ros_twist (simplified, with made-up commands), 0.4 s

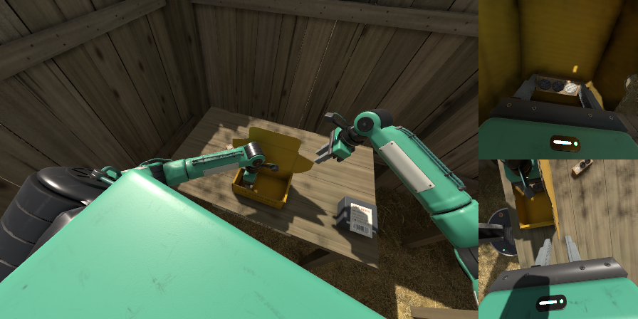R 623 -11 1033, -5 37 -93, 99 16 1, 30. L 513 204 818, -1 -1 -100, -99 -14 1, 83. Base. Camera 120 38 1568, 51 30 -80, 51 -86 0

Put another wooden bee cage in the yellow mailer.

right_twist: {linear: {x: 0.000, y: 0.000, z: 0.000}, angular: {x: 0.00, y: 0.00, z: 0.00}}
right_gripper: {position: 0.030}
left_twist: {linear: {x: 0.001, y: 0.000, z: 0.015}, angular: {x: 0.00, y: 0.00, z: 0.00}}
left_gripper: {position: 0.092}
cmd_vel: {linear: {x: 0.000, y: 0.000}, angular: {z: 0.000}}
